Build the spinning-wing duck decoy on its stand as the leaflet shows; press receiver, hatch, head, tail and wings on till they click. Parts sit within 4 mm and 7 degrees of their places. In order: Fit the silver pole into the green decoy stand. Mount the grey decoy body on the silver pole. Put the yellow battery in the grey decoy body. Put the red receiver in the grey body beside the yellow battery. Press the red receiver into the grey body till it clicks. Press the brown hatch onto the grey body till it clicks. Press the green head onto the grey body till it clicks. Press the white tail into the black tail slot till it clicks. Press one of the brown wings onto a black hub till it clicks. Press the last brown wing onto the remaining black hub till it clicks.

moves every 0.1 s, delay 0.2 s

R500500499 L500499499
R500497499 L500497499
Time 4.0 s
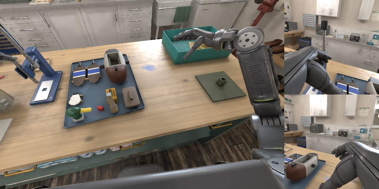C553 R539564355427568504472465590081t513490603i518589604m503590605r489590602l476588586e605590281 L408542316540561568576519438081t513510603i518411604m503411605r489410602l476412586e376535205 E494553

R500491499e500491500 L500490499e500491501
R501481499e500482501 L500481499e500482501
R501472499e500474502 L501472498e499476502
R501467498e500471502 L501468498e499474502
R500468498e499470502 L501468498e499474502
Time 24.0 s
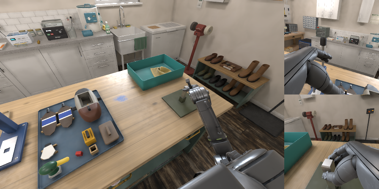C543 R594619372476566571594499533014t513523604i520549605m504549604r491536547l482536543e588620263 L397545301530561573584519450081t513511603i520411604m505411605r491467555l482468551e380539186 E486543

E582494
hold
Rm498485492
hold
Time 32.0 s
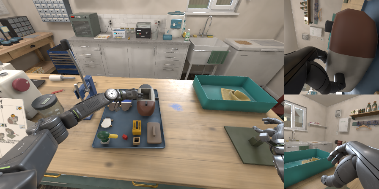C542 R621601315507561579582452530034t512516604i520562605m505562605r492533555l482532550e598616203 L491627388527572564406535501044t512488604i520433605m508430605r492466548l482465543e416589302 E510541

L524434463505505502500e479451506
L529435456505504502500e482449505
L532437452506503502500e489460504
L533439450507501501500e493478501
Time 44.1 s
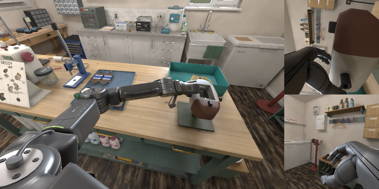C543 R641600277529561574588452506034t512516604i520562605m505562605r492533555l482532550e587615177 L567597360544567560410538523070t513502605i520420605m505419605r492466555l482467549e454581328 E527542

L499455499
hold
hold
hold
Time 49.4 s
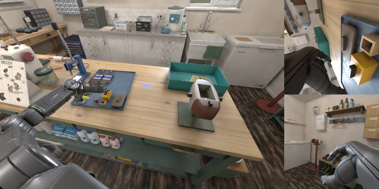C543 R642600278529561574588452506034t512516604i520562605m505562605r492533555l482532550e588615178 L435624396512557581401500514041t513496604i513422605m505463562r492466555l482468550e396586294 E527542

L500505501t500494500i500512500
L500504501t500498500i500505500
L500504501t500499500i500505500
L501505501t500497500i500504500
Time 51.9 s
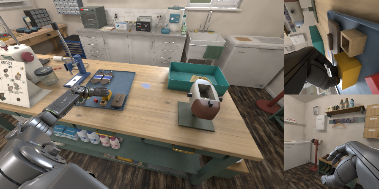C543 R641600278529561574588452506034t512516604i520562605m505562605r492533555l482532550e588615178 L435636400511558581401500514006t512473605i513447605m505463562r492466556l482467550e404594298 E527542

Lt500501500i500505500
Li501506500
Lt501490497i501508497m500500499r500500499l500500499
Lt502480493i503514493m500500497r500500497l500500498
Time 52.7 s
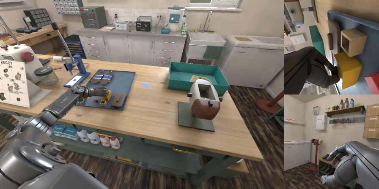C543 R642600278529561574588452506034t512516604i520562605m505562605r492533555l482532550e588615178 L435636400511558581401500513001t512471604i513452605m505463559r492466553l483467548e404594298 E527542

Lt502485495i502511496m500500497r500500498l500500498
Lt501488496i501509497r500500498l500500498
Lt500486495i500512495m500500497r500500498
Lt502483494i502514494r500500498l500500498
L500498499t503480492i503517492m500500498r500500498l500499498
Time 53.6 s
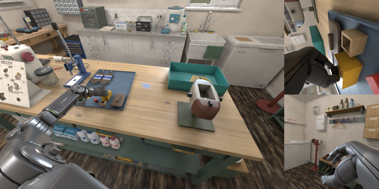C543 R642600278529561573588452506034t512516604i520562605m505562605r492533555l482532550e588615178 L436635400511558581401500514001t513471604i514452605m505463553r492466548l482466544e403592297 E527542

L558450490495509498500
L566450488495509497500
L570452487496509497500
L572454486497508497500t502479491i502521490r499499499l500499500
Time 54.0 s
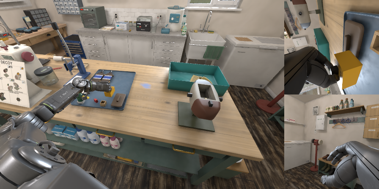C543 R642600278529561573588452506034t512516604i520562605m505562605r492533555l482532550e588615178 L448622399517561578402502520001t513470604i515451605m505462553r492465547l482466543e401585300 E527542

L573456485497507497500
L575458484498506496500e522502521
L576459484498505496500
L576460483499504496500
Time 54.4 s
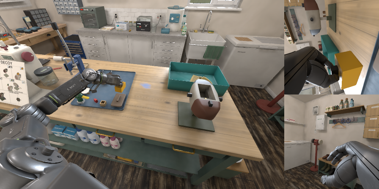C543 R641600277529561573588452506034t512516604i520562605m505562605r492533555l482532550e588615177 L470609395524563574404505527001t513470604i514451605m505462553r491464547l482465543e405583306 E527542

L576461483499503496500
L577463481499502496500
L577464480
L578466479500500497500
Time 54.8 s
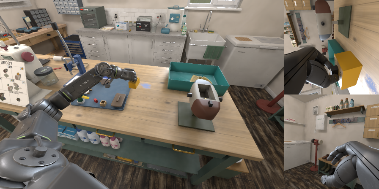C543 R641600277529561573588452506034t512516604i520562605m505562605r492533555l482532550e587615177 L493597390530564571405509531001t513470604i514451605m505462553r491464547l482465543e414584313 E527542

L578467479500500497500
L578469478499499497500
L579471477499499497500
L579473476499498498500
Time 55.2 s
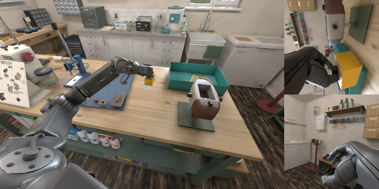C543 R641600277529561573588452506034t512516604i520562605m505562605r492533555l482532550e587615177 L517588385532563571406512531001t513470604i514451605m505462553r491464547l482465543e429585321 E527542

L580476475499497498500
L580479474500496499500
L581485473500495500500
L581490472502495502500
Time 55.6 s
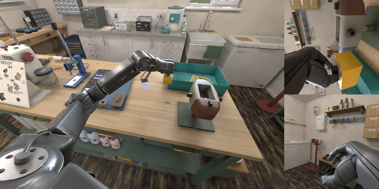C543 R641600277529561573588452506034t512516604i520562605m505562605r492533555l482532550e587615177 L542580378531564570405514529001t513470604i514451605m505462553r491464547l482465543e449584326 E527542

L580500471504494504500
L577509470507495507500t504479491e572491489
L567517473509496508500e562493486
L553521477510497509500
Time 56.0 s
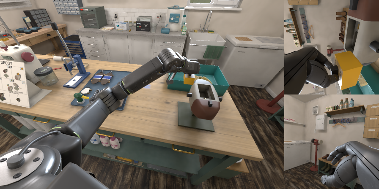C543 R641600277529561573588452506034t512516604i520562605m505562605r492533555l482532550e587615177 L566578371525564573403511523001t513470604i514451605m505462553r491464547l482465543e472582325 E527542

L533517484508499507500
hold
hold
L499501499501500500500
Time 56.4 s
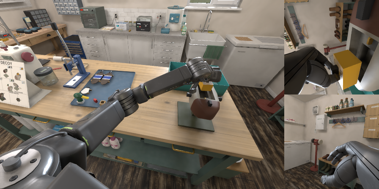C543 R641600277529561574588452506034t512516604i520562605m505562605r492533555l482532550e586615177 L582583364518558579402501521001t515470604i514451605m505462553r491464547l482465543e484580322 E527542

hold
Lt501479491
hold
hold
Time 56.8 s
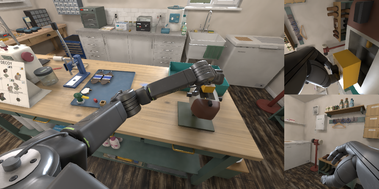C543 R641600277529561574588452506034t512516604i520562605m505562605r492533555l482532550e587615177 L583584364517557580402500521001t515470604i514451605m505462553r491464547l482465543e484581322 E527542

hold
L497499499
L496499500
hold
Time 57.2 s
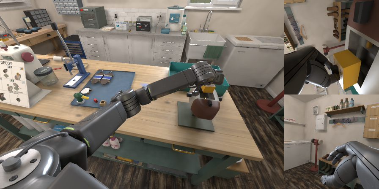C543 R641600277529561574588452506034t512516604i520562605m505562605r492533555l482532550e587615177 L583584364517557580402500521001t515470604i514451605m505462553r491464547l482465543e484581322 E527542

Lt500479491
hold
hold
L498497498500505502500
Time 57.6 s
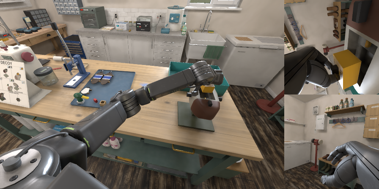C543 R641600277529561574588452506034t512516604i520562605m505562605r492533555l482532550e587615177 L583584364517557580402500521001t514470604i514451605m505462553r491464547l482465543e484581322 E527542

L498496497500509503500
L498496497500509503500
L498497498500506502500
hold
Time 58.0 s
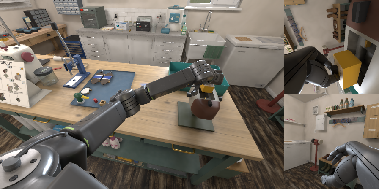C543 R641600277529561574588452506034t512516604i520562605m505562605r492533555l482532550e587615177 L583584364520558579403498526001t514470604i514451605m505462553r491464547l482465543e483580322 E527542

hold
hold
Li504522489
L498499499501500500500
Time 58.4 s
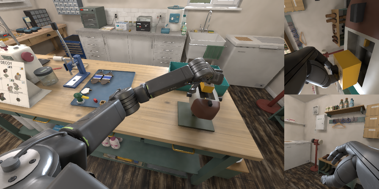C543 R641600277529561574588452506034t512516604i520562605m505562605r492533555l482532550e587615177 L583584364522558578404497529001t514470604i514451605m505462553r491464547l482465543e483579323 E527542

L499501498502500502500e501495501
L500503497504500503500e501494501
L501505497505500505500
L501506497506500505500e502491502
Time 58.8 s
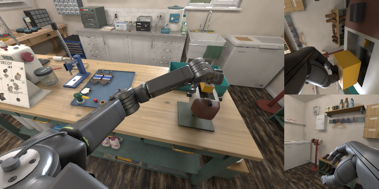C543 R641600277529561574588452506034t512516604i520562605m505562605r492533555l482532550e587615177 L583584364522558579405496529001t514470604i513451605m505462553r491464547l482465543e483579323 E527542

L501506496507500505500
L501506496507500505500
L501506496507500506500t499479492
L501506496506500506500
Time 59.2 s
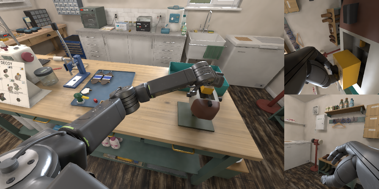C543 R641600277529561574588452506034t512516604i520562605m505562605r492533555l482532550e587615177 L584586363519553582405489529001t514470604i513451605m505462553r491464547l482465543e483577323 E527542

L501506497505500505500
L500506498504500503500
L499506498
L498506498t501478491i504521490
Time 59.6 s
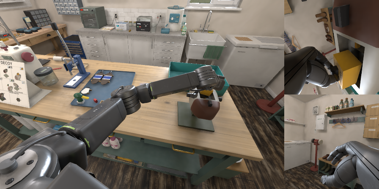C543 R641600277529561574588452506034t512516604i520562605m505562605r492533555l482532550e587615177 L585589362516549586406481528001t513470605i513452605m505462553r491464547l482465543e485577323 E527542

L499505498
L499505498499500499500
L499504497498500498500
L499503497497500497500
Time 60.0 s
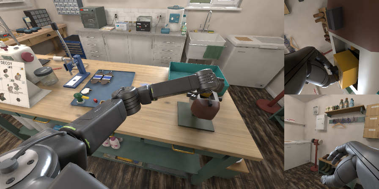C543 R641600277529561574588452506034t512516604i520562605m505562605r492533555l482532550e587615177 L585591362515548586406480528001t513470605i514452605m505462553r491464547l482465543e485578322 E527542

L498503498495500495500
L496503501494499494500
L495503502493499493500
L494503503492499493500
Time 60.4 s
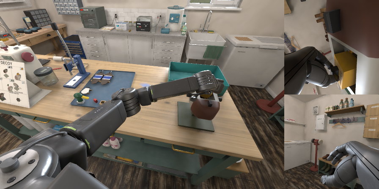C543 R641600277529561574588452506034t512516604i520562605m505562605r492533555l482532550e587615177 L585592362517551585405484528001t513470605i514452605m505462553r491464547l482465543e484580322 E527542

L494504504492500493500
L494504504492500493500t503479491
L495504503
L495506502
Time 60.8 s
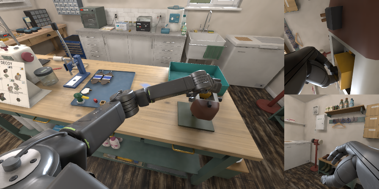C543 R641600277529561574588452506034t512516604i520562605m505562605r492533555l482532550e587615177 L584594363520556580404494528001t511470604i514451605m505462553r491464547l482465543e482582322 E527542

L496507501
L497507501t507481492
L497507501
L498499500500500500500
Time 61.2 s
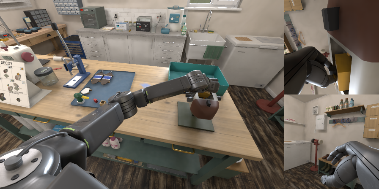C543 R641600277529561574588452506034t512516604i520562605m505562605r492533555l482532550e587615178 L583595364522558578404498528000t508468603i514450606m505462553r491464547l482465543e481583322 E527542

L497498500t510484494
hold
hold
L497499500
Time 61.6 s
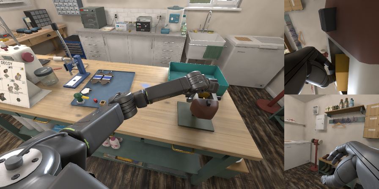C543 R641600278529561574588452506034t512516604i520562605m505562605r492533555l482532550e587616178 L583596364522558578404498528000t508467603i514449606m505462553r491464547l482465543e481583322 E527542

Lt511483493
hold
L497496501
L496491501
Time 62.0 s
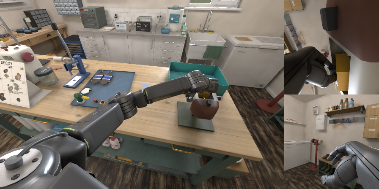C543 R641600277529561574588452506034t512516604i520562605m505562605r492533555l482532550e587616178 L583595364522558578404498528000t509467603i514449606m505462553r491464547l482465543e481583322 E527542

L496486501
L497482500
L498484499
L499488499
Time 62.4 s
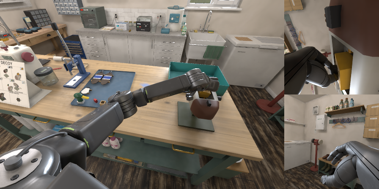C543 R641600277529561574588452506034t512516604i520562605m505562605r492533555l482532550e587615177 L583592364522558578404498528000t515469604i514450606m505462553r491464547l482465543e481582322 E527542

Lt500481492i504523489
hold
hold
Lt498481492
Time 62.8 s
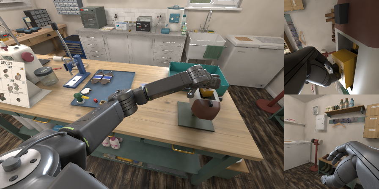C543 R641600277529561574588452506034t512516604i520562605m505562605r492533555l482532550e587615177 L583590364522558578404498528000t518469604i513451605m505462553r491464547l482465543e481581323 E527542

hold
hold
hold
hold
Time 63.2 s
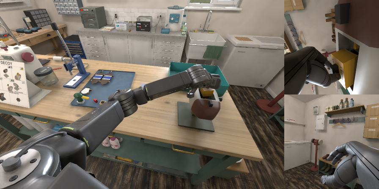C543 R641600277529561574588452506034t512516604i520562605m505562605r492533555l482532550e587615177 L583590364522558578404498528000t517469604i513451605m506462553r491464547l482465543e481581323 E527542

L499498499
Lt498481492
hold
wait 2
L498493498500504504500t497481492
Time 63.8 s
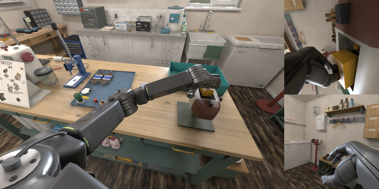C543 R641600277529561574588452506034t512516604i520562605m505562605r492533555l482532550e587615177 L583590364522558578404498528000t516470604i513451605m506462553r491464547l482465543e481581323 E527542

L499487498501507508500
L499481498502510512500
L500480498503511512500
L499484498502509509500
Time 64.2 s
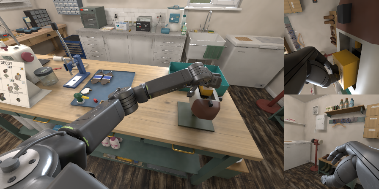C543 R641600277529561574588452506034t512516604i520562605m505562605r492533555l482532550e587615177 L583587364522559578406491534001t514470604i513451605m506462553r491464547l482465543e482577324 E527542

hold
hold
L498498499500501501500
hold
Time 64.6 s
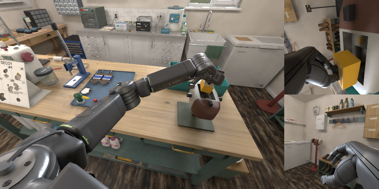C543 R641600277529561574588452506034t512516604i520562605m505562605r492533555l482532550e587615177 L584584364524559577410484540001t514470604i513451605m506462553r491464547l482465543e484572324 E527542

hold
L498499499499497498500
L498499499498493495500
L498499499497490493500
L498499499497490492500
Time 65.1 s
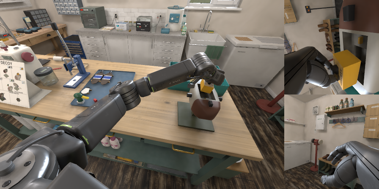C543 R641600277529561574588452506034t512516604i520562605m505562605r492533555l482532550e587615177 L584584364523560577410484540001t514470604i513451605m505462553r491464547l482465543e484573324 E527542

L498499499498492493500
hold
Lt499481492i505523488
hold
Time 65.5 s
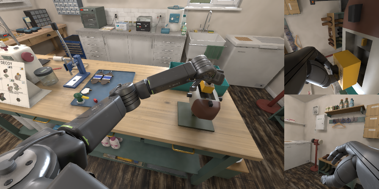C543 R641600277529561574588452506034t512516604i520562605m505562605r492533555l482532550e587615177 L583584364520560577405492531001t514470604i513451605m505462553r491464547l482465543e484575324 E527542

L498498499500500500500
hold
hold
L499498498499497498500
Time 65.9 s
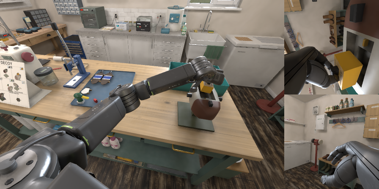C543 R641600277529561574588452506034t512516604i520562605m505562605r492533555l482532550e587615177 L583584364520560577405493530001t512471604i514452605m506462553r491464547l482465543e484575324 E527542

L499499498498494496500
L499499498497491494500t501478492i504521490
L499499498497490494500
L499498499498492495500
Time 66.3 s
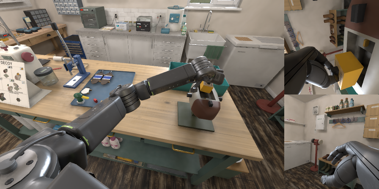C543 R641600277529561574588452506034t512516604i520562605m505562605r492533555l482532550e587615177 L584584363518561577404495527001t512471604i514453605m505462553r491464547l482465543e484576323 E527542

hold
hold
Lt504478491
hold
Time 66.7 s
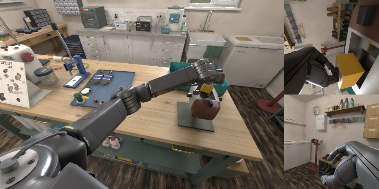C543 R641600277529561574588452506034t512516604i520562605m505562605r492533555l482532550e587615177 L584584364515562577402501519001t511471605i514453605m505462553r491464547l482465543e485578322 E527542

hold
L498499499500497497500
L498499498499493495500e501504498
L499498498498490492500
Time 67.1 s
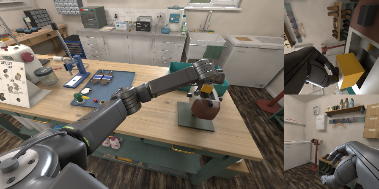C543 R641600277529561574588452506034t512516604i520562605m505562605r492533555l482532550e587615177 L584584363515562577402501519001t511471605i514453605m505462553r491464547l482465543e485578322 E527542

L499498498498489492500
L499498499499492493500
L498498499499495496500
hold
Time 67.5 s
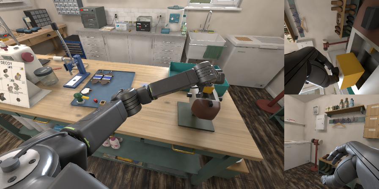C543 R641600277529561574588452506034t512516604i520562605m505562605r492533555l482532550e587615177 L584584363512562577401508509001t511471605i514453605m505462553r491464547l482465543e485580321 E527542

Lt504477490
hold
hold
L499500498502500501500t505478491
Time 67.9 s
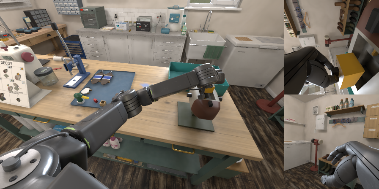C543 R641600277529561574588452506034t512516604i520562605m505562605r492533555l482532550e587615177 L584584363511563577401511506001t511471605i514453605m505462553r491464547l482465543e485580321 E527542

L500502498504501503500
L500504497505501505500
L501505497506501506500
L501506496507501507500
